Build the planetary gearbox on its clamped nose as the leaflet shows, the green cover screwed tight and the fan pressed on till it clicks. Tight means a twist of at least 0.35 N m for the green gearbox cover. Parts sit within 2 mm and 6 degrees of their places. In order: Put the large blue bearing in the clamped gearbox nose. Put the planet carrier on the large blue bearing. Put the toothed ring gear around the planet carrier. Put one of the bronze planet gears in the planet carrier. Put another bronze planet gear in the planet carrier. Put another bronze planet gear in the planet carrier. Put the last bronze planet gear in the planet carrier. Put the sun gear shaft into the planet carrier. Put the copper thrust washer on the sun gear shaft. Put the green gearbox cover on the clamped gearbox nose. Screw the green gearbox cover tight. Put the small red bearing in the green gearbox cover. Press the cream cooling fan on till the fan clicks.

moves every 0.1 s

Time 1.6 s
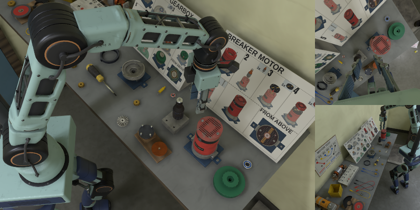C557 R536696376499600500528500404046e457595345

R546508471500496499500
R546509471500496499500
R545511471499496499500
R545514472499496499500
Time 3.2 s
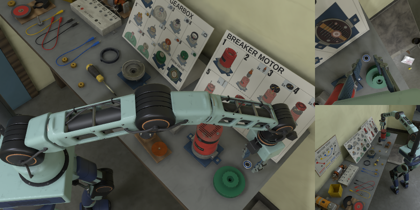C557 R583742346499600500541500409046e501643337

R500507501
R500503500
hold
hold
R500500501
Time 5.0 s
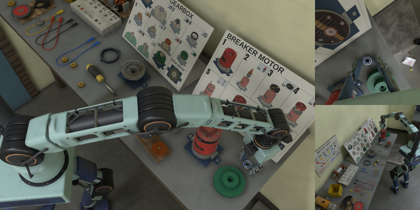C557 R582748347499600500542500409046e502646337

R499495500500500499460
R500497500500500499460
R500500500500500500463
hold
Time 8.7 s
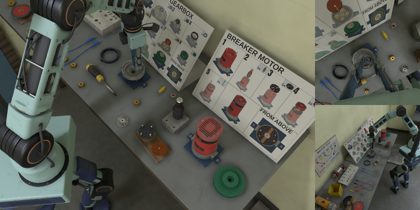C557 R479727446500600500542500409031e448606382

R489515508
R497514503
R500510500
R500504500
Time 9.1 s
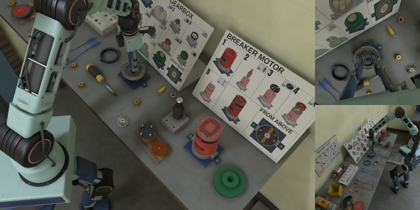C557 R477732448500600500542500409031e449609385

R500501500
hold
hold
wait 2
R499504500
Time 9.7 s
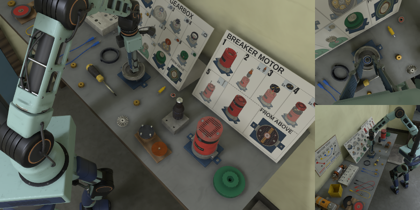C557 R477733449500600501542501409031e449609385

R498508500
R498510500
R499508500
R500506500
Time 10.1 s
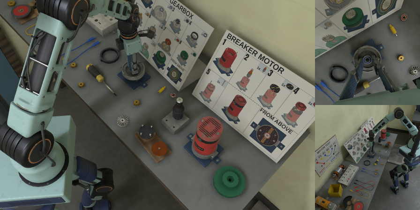C557 R476737449500600500542501409031e449610386

R501504500
hold
R500501500
R500501500
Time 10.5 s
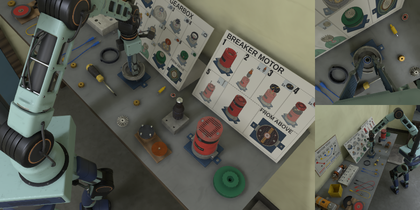C557 R476737449500600500542501409031e450611387

hold
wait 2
R500501500
R500502500
R500502500
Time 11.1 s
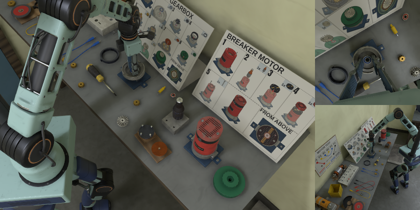C557 R476738449500600500542501409031e450611387

R500502500500500500510
R500502500500500500505
hold
hold
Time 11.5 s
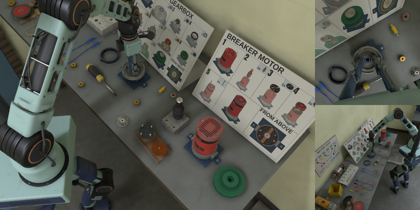C557 R476738449500600500542500409035e450611387

hold
hold
R500493499
R500484498
R501478495
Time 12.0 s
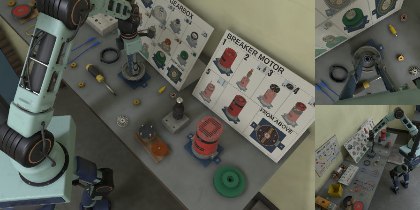C557 R476735448500600500542500409036e449609386

R502478489500499500500
R506480474500497500500
R509484459499496500532
R511488450499496500500
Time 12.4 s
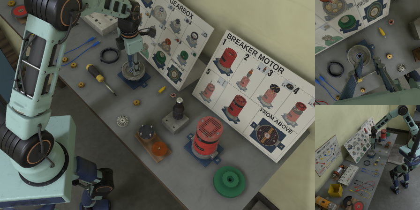C557 R478726438500600500545500411036e447602376

R511491448500496500500
R511493448500495500500
R511495448499495500500
R511496447498496500500
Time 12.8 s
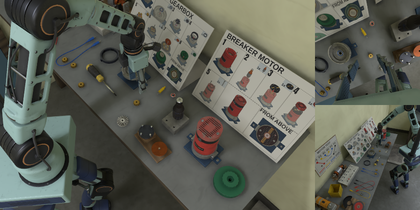C557 R483723415500600501552501414068e445594361

R511497447499496500500
R511498448499495501500
R511499449499495501500
R511501451499496500500
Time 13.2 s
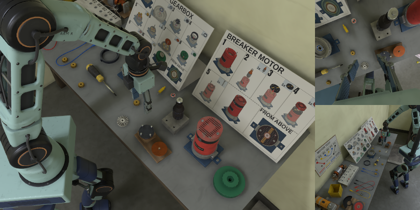C557 R488722392500600501558501418068e442590350

R510504455499496500500
R508509464499497500500
R506513474499498500500
R503515487
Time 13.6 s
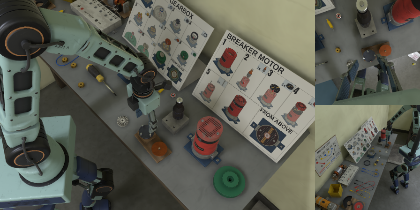C557 R491726376500600501562501421068e442589345

R500514496
R500509500
R500504500
hold
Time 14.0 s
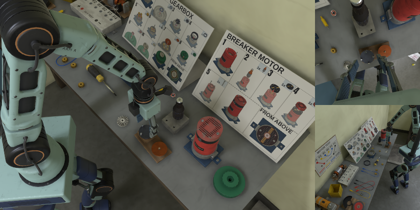C557 R491730375500600500562500421068e445590346

hold
hold
R500506501500501500500
R500512501500502500500
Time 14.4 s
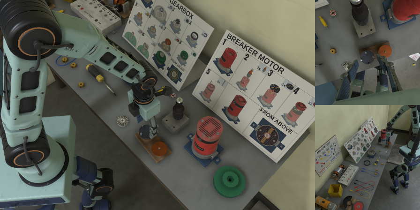C557 R491732375500600500561500421068e446591347

R500513500
R500510500
R499506500
R500504500
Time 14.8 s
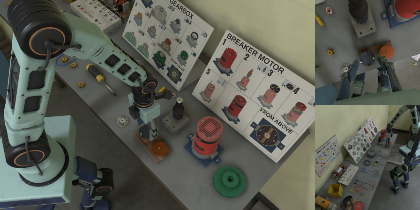C557 R491735375500600500560500420068e450592349

R500502500
R500501500
R500501500500500500460
R500500500500500500460
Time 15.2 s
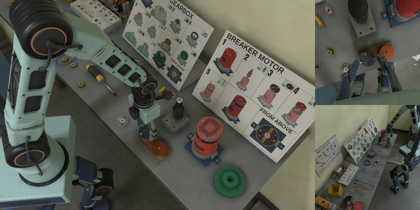C557 R491736375500600500560500420065e450593349

R500500500500500500460
R500500500500500500460
R500500500500500500490
R500500500500500500490
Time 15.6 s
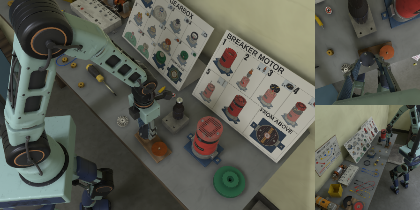C557 R491736375500600500560500420054e450593349

R500500500500500500490
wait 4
R500490500
R500480500
R500474501
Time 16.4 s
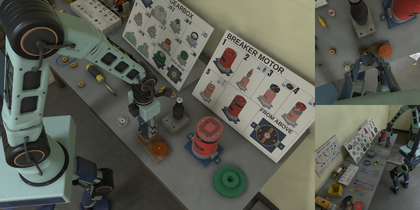C557 R491730375500600500560500420054e447591347

R499472505
R496475520
R492481537500499500500
R490487548500498500500
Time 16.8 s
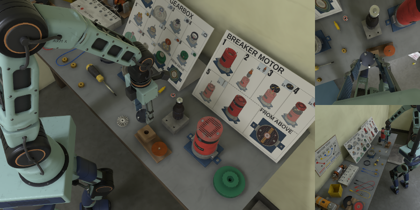C557 R489721386500600500561500421054e440589347

R490491553500497500500
R489494555
R489495555501498500500
R489496554501498500500
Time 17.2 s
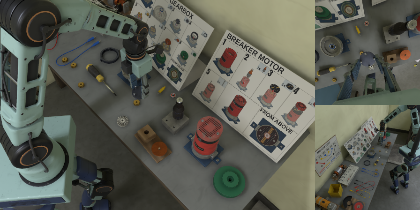C557 R484718410500600499564499423054e443591355

R489497554501498500500
R489499555501498500500
R489500554501498500500
R489501552501498500500
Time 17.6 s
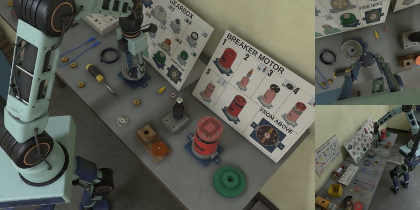C557 R480718433500600499566500425054e447597368

R490504548501498500500
R492509539501498499500
R494513528
R497514515501499500500
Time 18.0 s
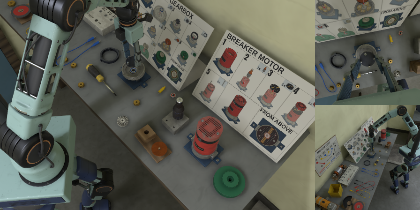C557 R476722449500600499568499426054e449605379

R500514505
R500510500
R500504499
hold
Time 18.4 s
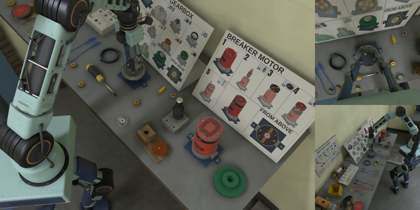C557 R476726449500600500568500427054e450607381

hold
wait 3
R499503500500501500500
R498506500500502500500
R499508499
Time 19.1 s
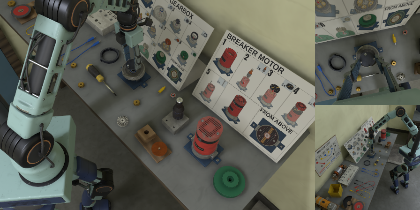C557 R476728449500600500567500426054e450607382

R500506499
R500504500
R500502500
R500501500
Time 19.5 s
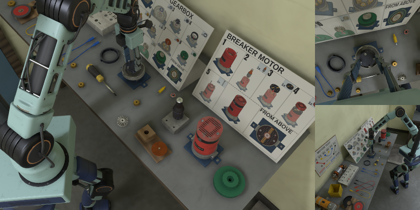C557 R476730449500600500567500425054e451608383

hold
hold
hold
R500505500
R500511500
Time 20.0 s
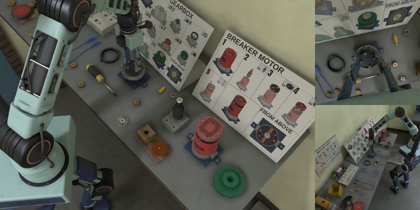C557 R476731449500600500567500425054e451608383

R500512500
R500509500
R500506500
R500503500
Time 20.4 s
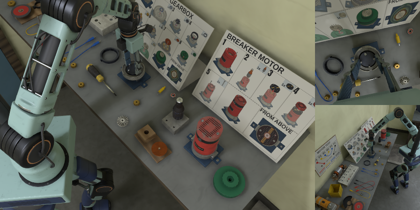C557 R476735449500600500567500425054e452610385

R500501500
R500501500500500500510
R500501500500500500507
hold
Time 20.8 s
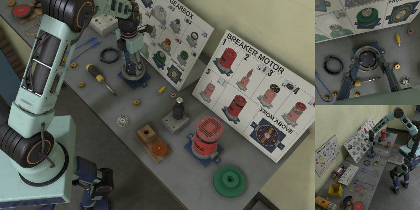C557 R476735449500600500567500425061e452611385

hold
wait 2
R500491500
R499482500
R495479504
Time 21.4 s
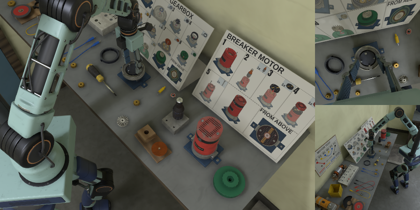C557 R476732449500600500567500425061e451609384

R489482511
R478490523
R468500532500500500540
R464507537500500500540
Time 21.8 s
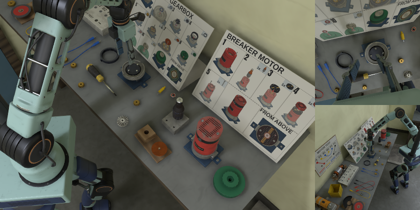C557 R467727458500600500567500425062e447610387

R463510537500500500540
R465513535
R467516533
R473521528
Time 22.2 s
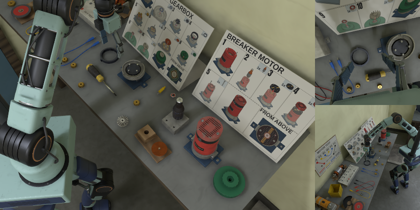C557 R452733474500600499567499425102e441619399

R482524519
R491521509
R498515503
R500509500
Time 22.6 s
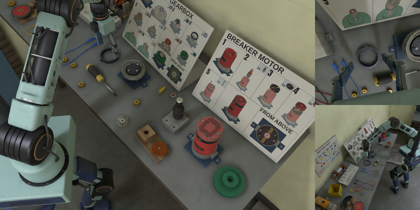C557 R447742479500600499566499425102e439626405

R500505499
hold
hold
hold
R501504500
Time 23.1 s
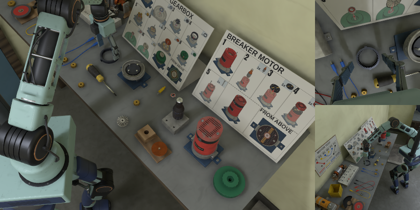C557 R447743479500600500567500425102e439626405

R501508499
R501509498
R501508499500499500500
R500506500
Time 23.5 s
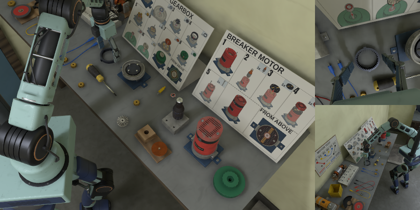C557 R447746478500600500567500426102e440628406

R500504500
R500502500
R500501500
R500501500500500500460
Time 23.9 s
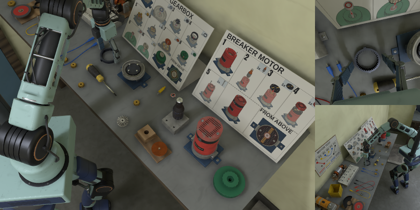C557 R447748478500600500567500426102e440628406

R500500500500500500460
R500500500500500500460
R500500500500500500460
R500500500500500500490
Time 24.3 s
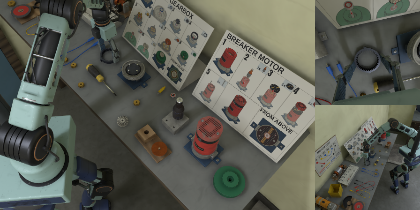C557 R447748478500600500567500426087e440628406

R500500500500500500490
R500500500500500500490
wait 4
R500491500
R501481499
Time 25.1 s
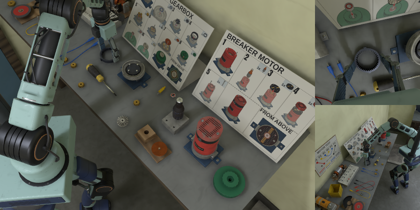C557 R447745478500600500567500426087e440627406

R505473495
R511470489500499500500
R521472479500498500500
R530475470500497500500
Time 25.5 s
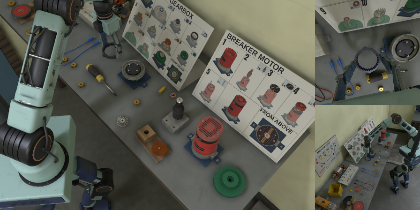C557 R454733471500600501569500428087e441619399

R536480465499497500500
R537483464499497500500
R537487464499497500500
R535491466499497500500
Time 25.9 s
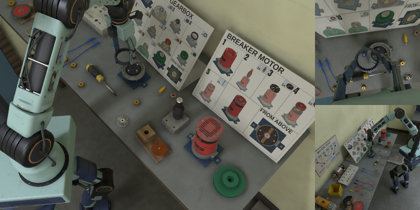C557 R470727456500600500572500431087e447609386

R528500473499497500500
R519509482
R509514491
R502514497
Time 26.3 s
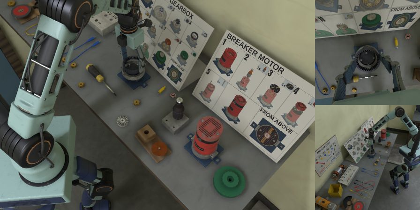C557 R477731449500600500574500432087e452609383

R500509500
R500504500
R500501500
hold
hold
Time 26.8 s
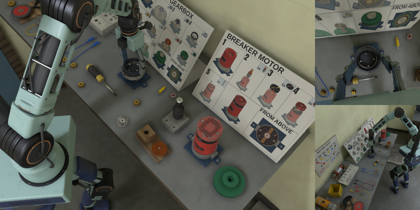C557 R476733449500600500574500432087e452610384

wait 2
R498500500500499500500
R497502499
R498503499
R500504499
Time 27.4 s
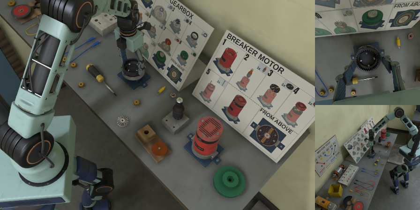C557 R476734449500600500574500433087e452610384

R500504500
R500503500
R500502500
hold
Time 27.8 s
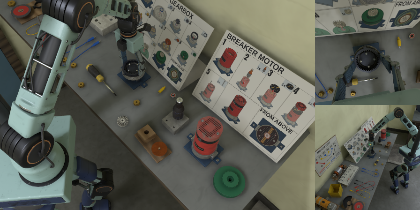C557 R476735449500600500574500433087e452611385

hold
R500500500
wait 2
R500500500500500500510
R500500500500500500508
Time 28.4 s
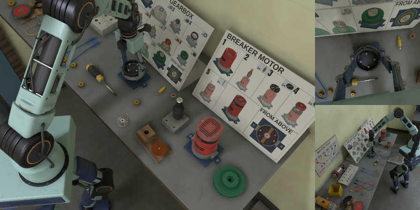C557 R476736449500600500574500433089e453611385

hold
hold
hold
hold
R500492500
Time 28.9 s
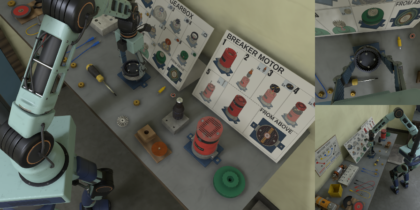C557 R476736449500600500574500433095e453611385

R500484499
R500480495
R501481490
R503487476
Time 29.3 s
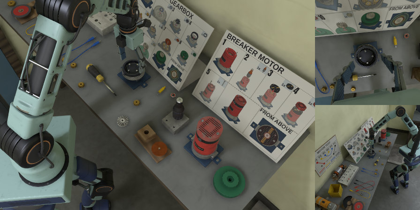C557 R476728447500600500574500433095e451606380

R505495463500500500460
R506503455500500500460
R507509454500500500460
R507513454499500501460
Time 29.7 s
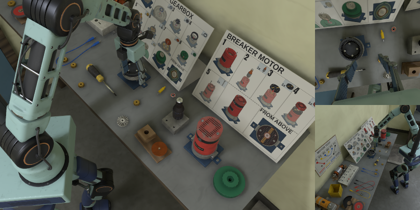C557 R478728429500600501574500433072e449600370

R506516458499500501469
R504521469
R503524479
R501520490
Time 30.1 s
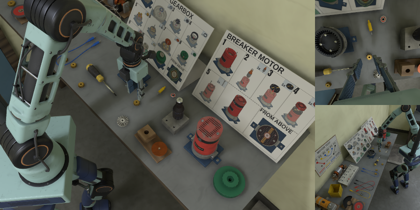C557 R480737414500600500574501433041e452599366

R500514497
R500508500
R500504500
hold
